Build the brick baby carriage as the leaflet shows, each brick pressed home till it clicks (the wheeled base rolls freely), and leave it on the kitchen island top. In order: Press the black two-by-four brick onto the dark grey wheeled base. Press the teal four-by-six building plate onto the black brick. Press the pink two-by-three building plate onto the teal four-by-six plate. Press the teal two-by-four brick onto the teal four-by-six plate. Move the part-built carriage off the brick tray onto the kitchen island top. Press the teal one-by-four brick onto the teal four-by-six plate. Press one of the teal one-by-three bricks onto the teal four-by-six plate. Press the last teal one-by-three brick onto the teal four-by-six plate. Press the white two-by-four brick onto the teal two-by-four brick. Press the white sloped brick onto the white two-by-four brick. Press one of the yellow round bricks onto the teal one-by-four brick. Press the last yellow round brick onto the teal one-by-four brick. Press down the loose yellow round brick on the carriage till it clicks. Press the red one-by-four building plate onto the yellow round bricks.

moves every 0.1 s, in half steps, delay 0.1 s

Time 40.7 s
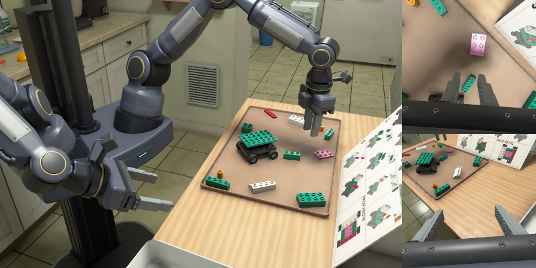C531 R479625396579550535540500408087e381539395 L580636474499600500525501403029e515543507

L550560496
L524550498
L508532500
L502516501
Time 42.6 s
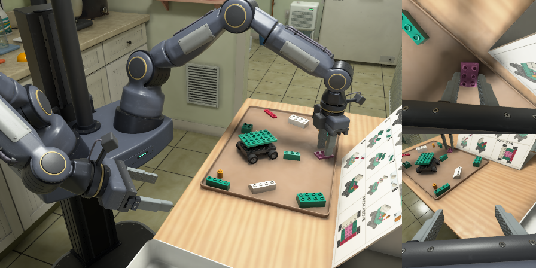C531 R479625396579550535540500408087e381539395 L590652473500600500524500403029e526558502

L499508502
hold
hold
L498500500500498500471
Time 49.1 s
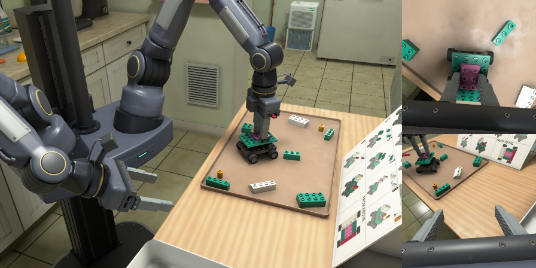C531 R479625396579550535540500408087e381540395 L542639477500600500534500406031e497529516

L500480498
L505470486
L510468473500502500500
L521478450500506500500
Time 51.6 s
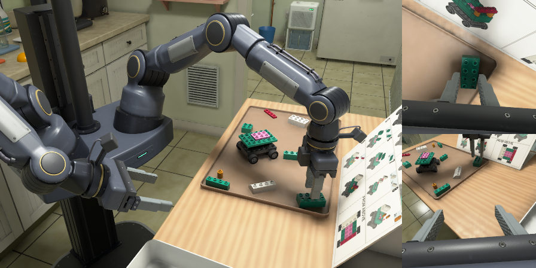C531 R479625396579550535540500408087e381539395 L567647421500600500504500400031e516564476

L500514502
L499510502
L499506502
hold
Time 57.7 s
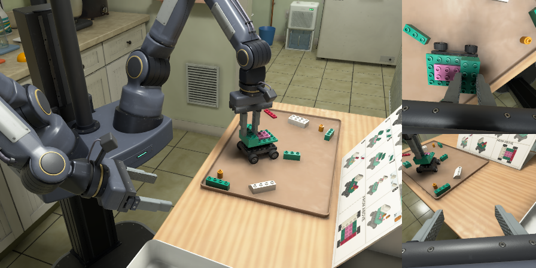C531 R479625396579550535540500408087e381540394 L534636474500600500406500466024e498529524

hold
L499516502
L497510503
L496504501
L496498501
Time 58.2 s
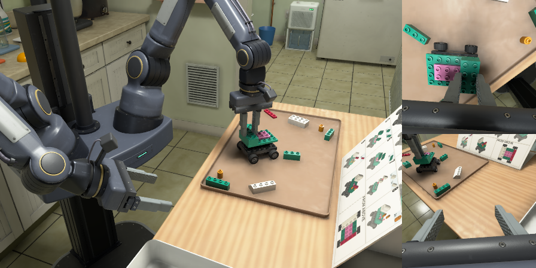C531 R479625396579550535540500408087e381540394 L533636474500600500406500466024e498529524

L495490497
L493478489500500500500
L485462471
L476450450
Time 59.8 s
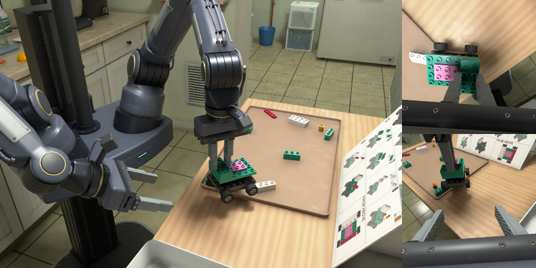C531 R479625396579550535540500408087e381539395 L509627419500600501408500462024e497536489

L478518450
L487532472
L495542489
L498540499
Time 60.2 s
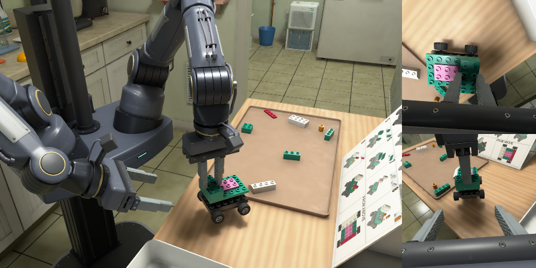C531 R479625396579550535540500408087e381539395 L504630407500600500408500461024e495541479

L499530504
L501514504
L500504502
hold
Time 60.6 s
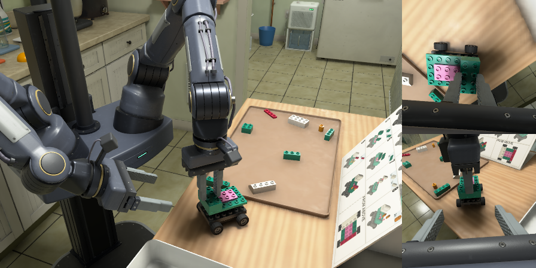C531 R479625396579550535540500408087e381539395 L504637406500600500408500461024e496543477

hold
hold
L500498502500500498510
L500498502500500498507
L499498504500500500500
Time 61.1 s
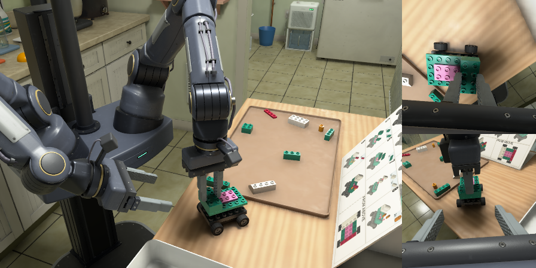C531 R479625396579550535540500408087e381539395 L504637406500600500408500461024e496543477

hold
hold
hold
L500496502
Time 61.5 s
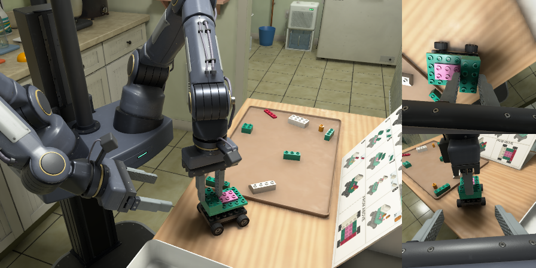C531 R479625396579550535540500408087e381539395 L504637407500600500408500461031e496543477

L500486502500498500500
L500476508500490500500
L503466520500480500500
L504470536500470500482
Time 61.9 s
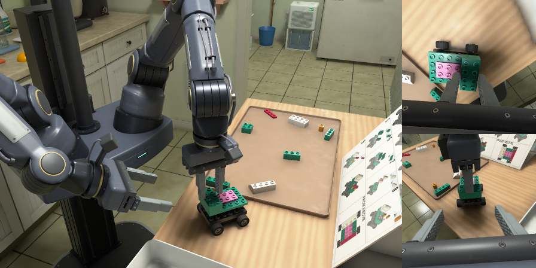C531 R479625396579550535540500408087e381539395 L504635407500600500409500458031e495542478

L509482553500466500500
R501500504 L512494567500466500500
R505502505 L515498579500464500500
R514510509 L513508581500464500500
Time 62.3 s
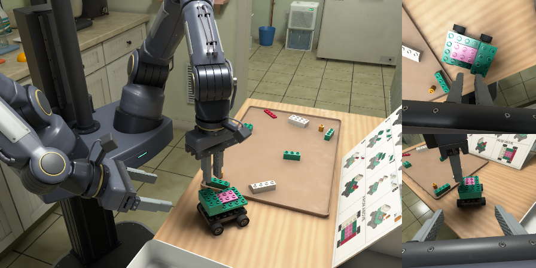C531 R479625396579550535540500408087e381540394 L506631417500600500421500438013e494536486

R528520514 L513524581500464500500
R540528519 L512540569500466500500
R544530522 L511552555500466500500
R544532522 L507556539500470500500
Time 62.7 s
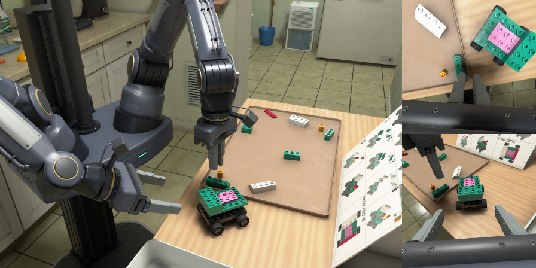C531 R484629399579550535540500408087e385544390 L509635433500600500440500420013e493532495

R542530521 L501548522500478500500
R530522515 L498532509500490500500
R519514512 L499518504500496500500
hold
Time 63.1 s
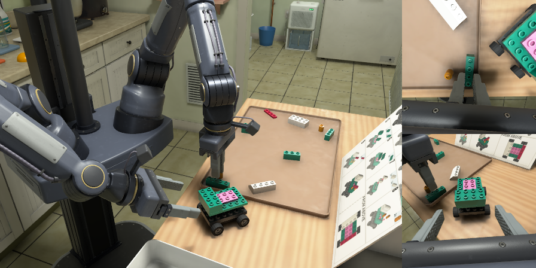C531 R493636402579550535540500408087e391551383 L509646438500600500454500411013e494533493

R501500504 L500502502
hold
hold
L498498500
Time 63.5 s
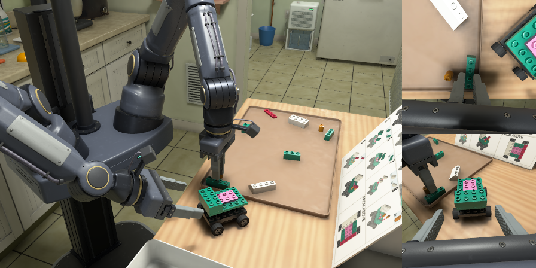C531 R494636403579550535540500408087e392552383 L510647438500600500454500411013e495533493

R503500503 L498500500
R507504504 L498504500e510506498
R516510506500500498495 L500508500
R525518510 L500512500
R532522513500502500491 L498510500
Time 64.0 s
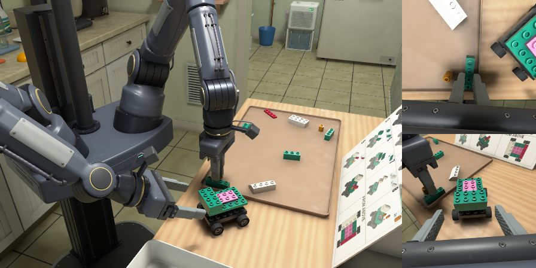C531 R496638404579550535540500408087e393554381 L510648438500600500454500411013e496534492

R534524514 L499510502
R529520511500500500496 L499508502
R521512509 L500506502
R510506506
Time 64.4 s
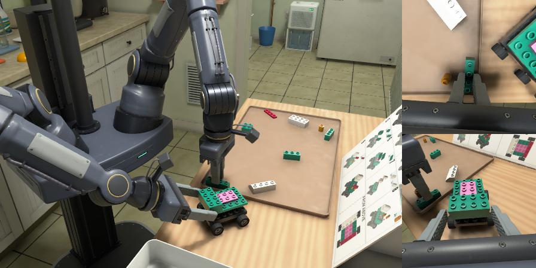C531 R503643406579550534540500408074e398561377 L509650438500600500454500411013e496535491

hold
hold
R500498502500502500460 L499500502500500500487
R500498502500502500460
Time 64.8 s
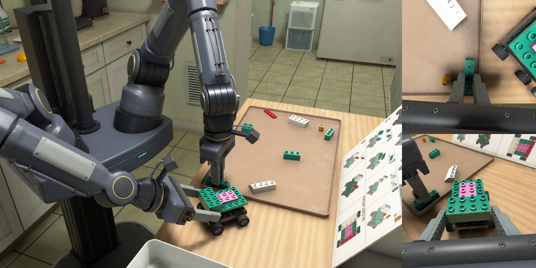C531 R504644406579550535540500408074e399563376 L510651438500600500454500411013e497535491

R499500502500500500460
R499500502500500500490
R499500502500500500490
R499498502500500500490
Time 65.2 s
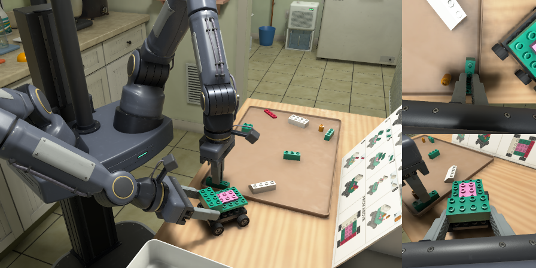C531 R504644406580550534539500408063e399563376 L510651438500600500454500411008e497535491

L498498500
R499500502 L499492502
R499502502 L500480500
L501456498500508500500
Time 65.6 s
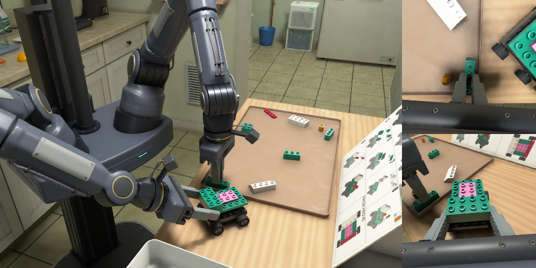C531 R504644406580550534539500408063e399563376 L509650438500600500454500411008e496535491

R499504502 L504436491500520500500
L509422477500530500500
L516422465500534500500
L523440449500536500500
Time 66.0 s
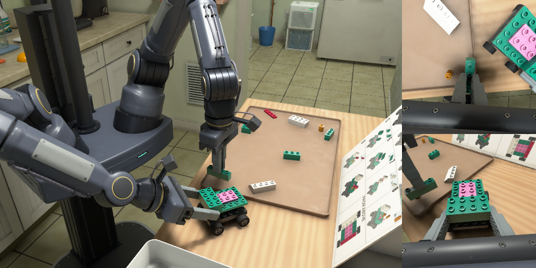C531 R504644406580549534539500408063e399564376 L511638435500600500443500418008e495532496

L528460438500538500500
L529482433500538500500
L528494438500536500500
L523500449500536500500
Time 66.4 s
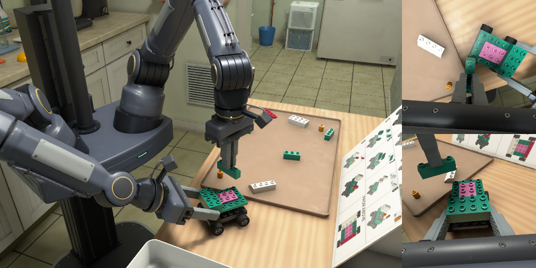C531 R504644406580549534539500408063e399564376 L516629423500600500423500436008e498536491

L518500463500536500500
L511508479498530500500
L504518491498520500500
L500518498
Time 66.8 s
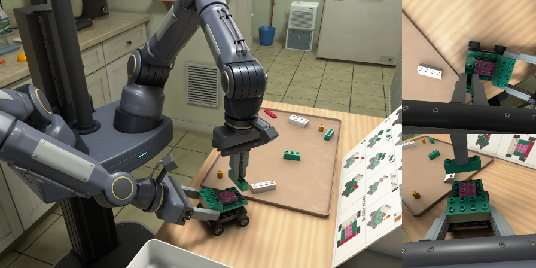C531 R504644406580549534539500408063e399564376 L520630414500600501410500457008e502542484

L498514500500502498500
L500508502
L500504502
hold
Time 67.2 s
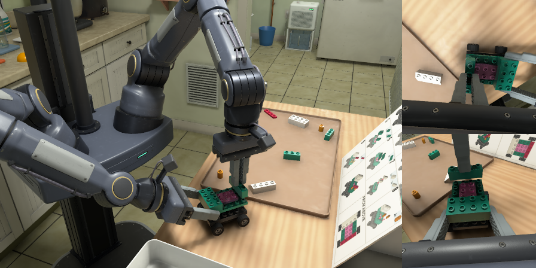C531 R504644406580549534539500408063e399564376 L520633413500600500408500461008e502543483

hold
hold
L499504502
L499510502
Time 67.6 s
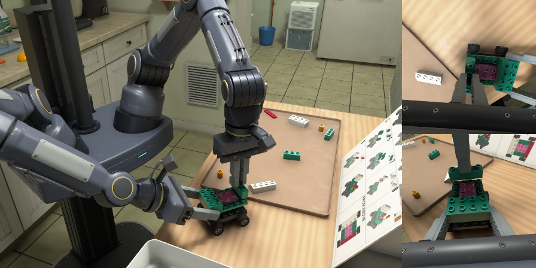C531 R504644406580549534539500408063e399564376 L520633413500600500408500461008e502543483

L500512502
L500508502
L500506502
L499506502
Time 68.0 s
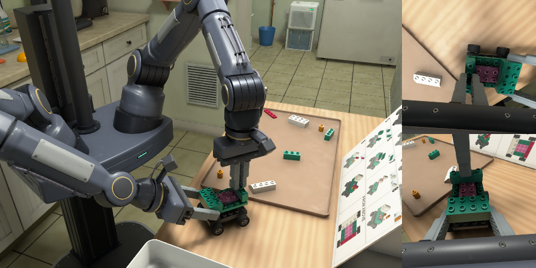C531 R504644406580549534539500408063e399564376 L521636413500600500408500461008e503544483

L499508502
L499510502
L499512502
L499516502
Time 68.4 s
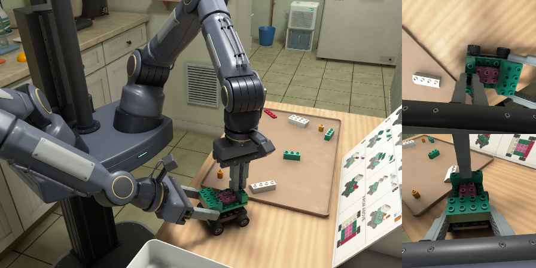C531 R504644406580550534539500408063e399563376 L520636413500600500408500461008e503544482

R500504502 L500520502
L500518502
hold
hold
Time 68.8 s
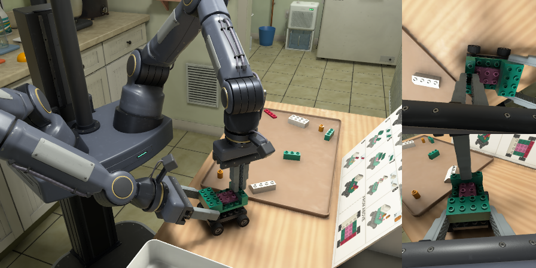C531 R504644406580550534539500408063e399564376 L520637413500600500408500461008e503544482

L499514502
L499508502
L499502502
L499500502500500500510
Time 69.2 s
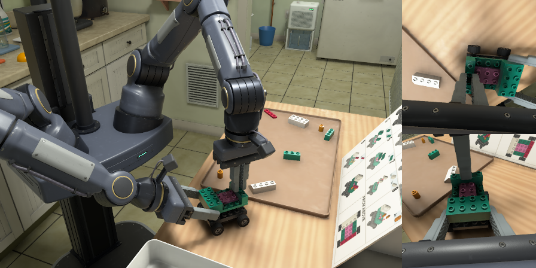C531 R504643406580550534539500408063e399564376 L521637413500600500408500461008e503544482

L499498502500500500507
hold
hold
hold
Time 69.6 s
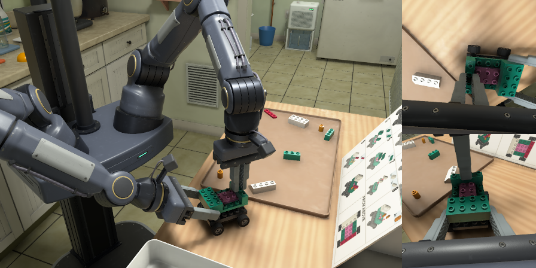C531 R505643406580549534539500408063e399564376 L521637413500600500408500460017e503544482

hold
L499496502
L499488502
L500478502500494500500
L503470505500482500500
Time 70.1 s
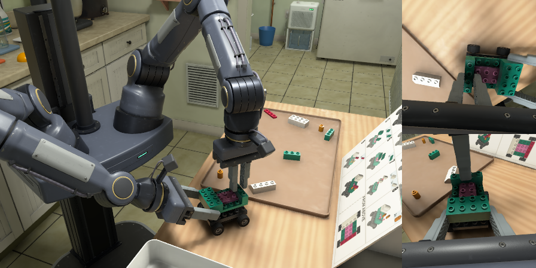C531 R505643406580549534539500408063e399564376 L520636414500600500408500461015e503544482

L509468512500470500508
L520478524500462500500
L531490534500460500500
L542498546500462500500
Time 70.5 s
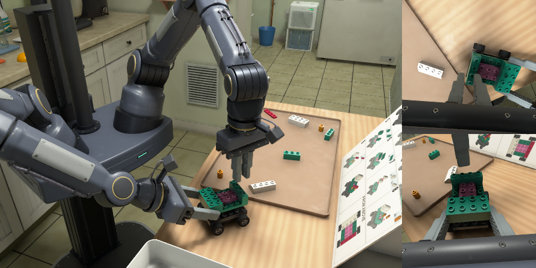C531 R504643406580549534539500408063e399564376 L523631416500600500418500443015e501541485

L550500556500460500500
L558500564500460500500
L564500569500462500500
L567498573500462500500
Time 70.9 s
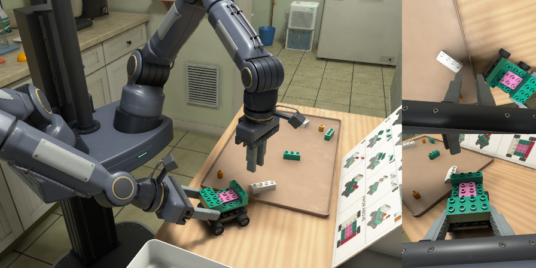C531 R505643406580549534539500408063e399564376 L533631427500600500437500422023e503539491

L567500574500462500500
L567498573500462500500
L569498572500460500500
L569498572500460500500
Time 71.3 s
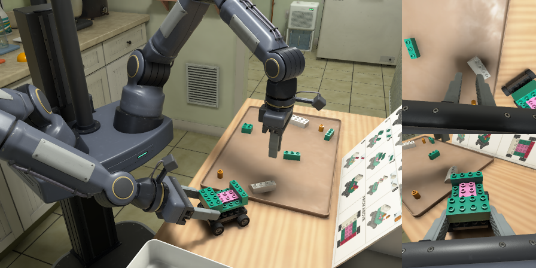C531 R505643406580549534539500408063e399564376 L547631442500600500461500408023e506538499

L567500573500460500500
L567500573500460500500
L567498573500460498500
L567498573500462498500
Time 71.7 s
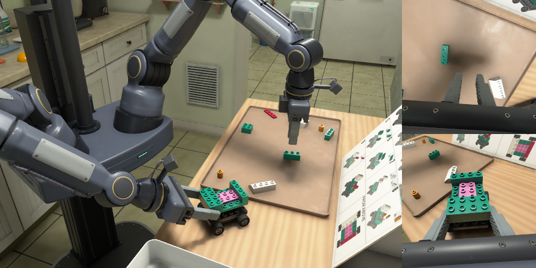C531 R505643406580549534539500408063e399564376 L562631457499600500490500401023e509538504

L567498573500462500500
L567500573500460500500
L566500571502462500500
L567498573502462500500
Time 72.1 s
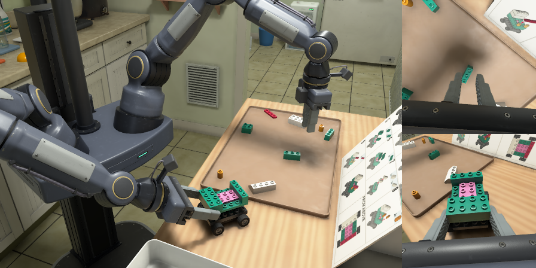C531 R505643407580549534539500408063e399564376 L576631472500600500519500402023e513541508

L564500571500462500500
L564498569500460498500
L558500564500462498500
L552506555500462500500
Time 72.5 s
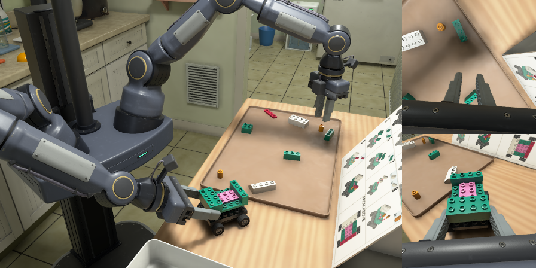C531 R505643407580549534539500408063e399564376 L591631487500600500546500411023e520547510

L544520547500462500500
L531540536500460500500
L520556524501462498500
L511560514501468498500
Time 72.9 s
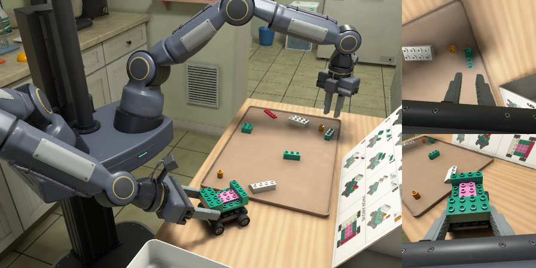C531 R505643407580549534539500408063e399564376 L600635497499600500570500428023e526555511

L503552505500478500500
L499532502500488500500
L499514502
L498504500
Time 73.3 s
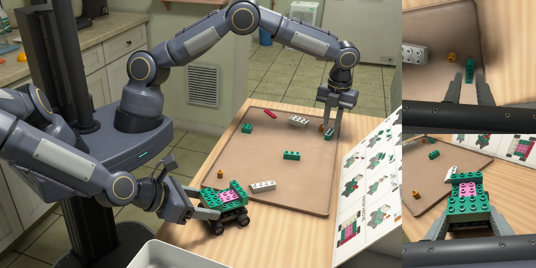C531 R505643407580549534539500408063e399564376 L602646499499600500581501441023e529560510

hold
hold
hold
hold
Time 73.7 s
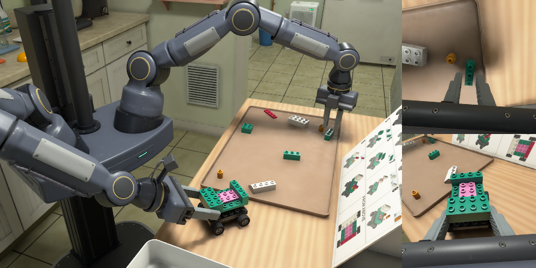C531 R505643407580549534539500408063e399564376 L602647499500600500581500441023e530561510

hold
L498496499
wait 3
L498506500
L499516502
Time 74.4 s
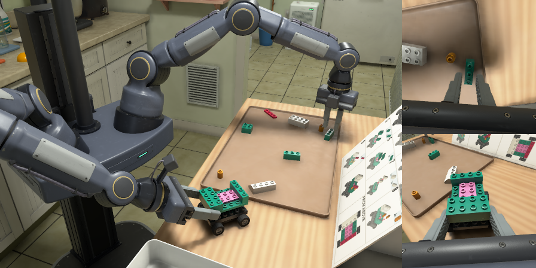C531 R505643407580549534539500408063e399564376 L602647499500600500581500441023e529560510

L499522502
L499522502498500499500
L498516500
L498508500
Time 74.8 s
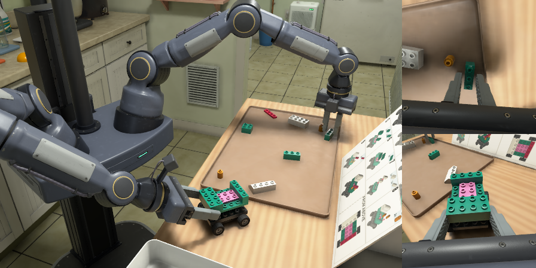C531 R505643407580549534539500408063e399564376 L602651499500600500581500441023e530562510

L498502499
hold
hold
L498498500500500500477
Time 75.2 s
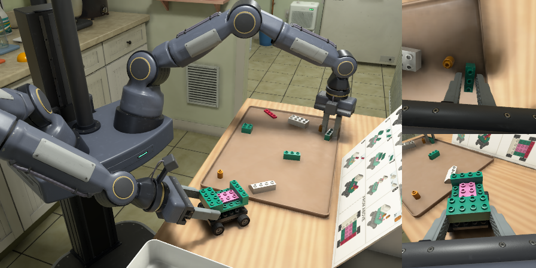C531 R505643407580549534539500408063e399564376 L602652499500600499581500441023e531562510

hold
hold
hold
hold
hold
